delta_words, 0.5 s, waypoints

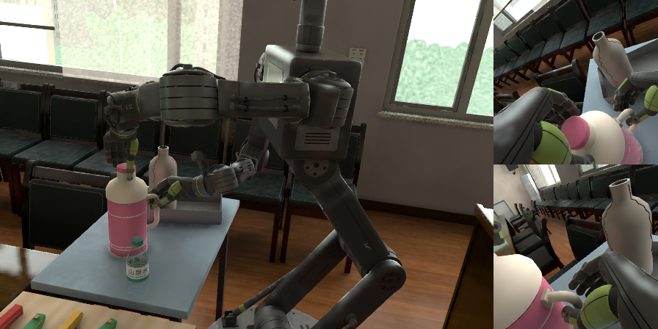R -226 550 1072, -76 53 -38, -46 -1 89, 24, tips 15 27 125, 21 66 125, 4 66 125, -13 66 122, -28 69 109. L -276 429 1009, 0 100 1, 38 1 -93, 60, tips 15 -10 124, 21 -84 125, 4 -84 125, -12 -85 122, -27 -86 109. Base. Camera 670, 3 36 93, 100 -8 0

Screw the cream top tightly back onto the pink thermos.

R right 0 tipaway 0 open 1t500500500i500500500m500500500r500500500l500500500 L left 2 away 4 ccw 37 close 1t500500500i500500500r500500500l500500500 B500500500
